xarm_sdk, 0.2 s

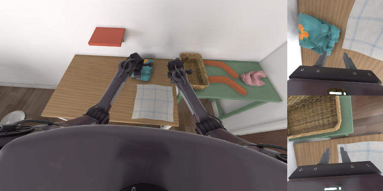R 592 -182 111, 23 -26 -94, -97 0 -24, 34. L 603 94 133, 33 5 -94, -93 -13 -33, 54. Base. Camera 117 0 728, 47 5 -88, 10 -99 0
right.set_servo_cartesian([591.7, -182.1, 111.3, -165.5, -14.3, -93.9])
right.set_gripper_position(261)
left.set_servo_cartesian([603.3, 94.2, 133.1, -160.8, 0.1, -81.9])
left.set_gripper_position(419)
base.move(0.0, 0.0, 0.0)

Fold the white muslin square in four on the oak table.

right.set_servo_cartesian([593.1, -179.8, 110.9, -165.5, -14.3, -93.8])
left.set_servo_cartesian([604.9, 96.5, 131.9, -160.8, 0.0, -81.9])
base.move(-6.3, -18.6, 1.2)
